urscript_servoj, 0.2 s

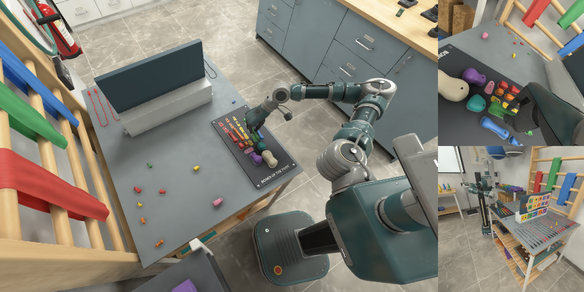R joints 95 142 -107 119 103 -50 -42, 189 -489 854, -1 1 -100, 98 18 -1, 0, tips 15 35 124, 16 56 126, 7 45 63, -10 43 56, -22 42 51. Torso joints 641. Base. Camera 427 19 1692, -7 -48 -88, -98 18 -2
servoj([1.6657, 2.4818, -1.8749, 2.0856, 1.8038, -0.8791, -0.7368])
rq_move(255)
set_thumb([0.015, 0.035, 0.124])
set_index([0.016, 0.056, 0.126])
set_middle([0.007, 0.045, 0.063])
set_ring([-0.010, 0.043, 0.056])
set_little([-0.022, 0.042, 0.051])
set_torso([0.641])
set_base([0.000, 0.000, 0.0000])

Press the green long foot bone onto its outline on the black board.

servoj([1.6663, 2.4776, -1.8760, 2.0830, 1.8032, -0.8776, -0.7348])
set_thumb([0.017, 0.045, 0.121])
set_index([0.018, 0.046, 0.123])
set_ring([-0.010, 0.044, 0.055])
set_little([-0.021, 0.041, 0.051])
